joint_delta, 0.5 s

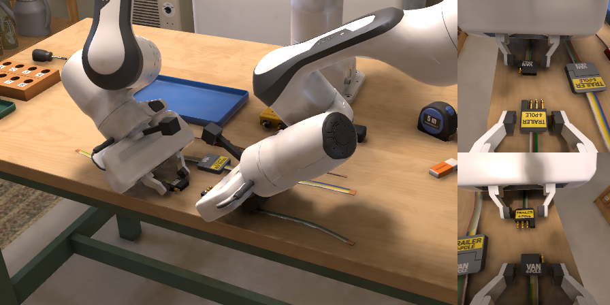R joints -55 41 34 129 35 44 35, 518 -408 15, 1 77 -64, 100 -1 0, 44. L joints 31 73 39 74 51 4 74, 504 -315 15, 3 -79 -62, -100 -4 0, 44. Camera 1194 218 637, -68 -50 -53, -57 82 -4

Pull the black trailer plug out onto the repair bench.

R497381512552504506535500 L555354376602488548642500
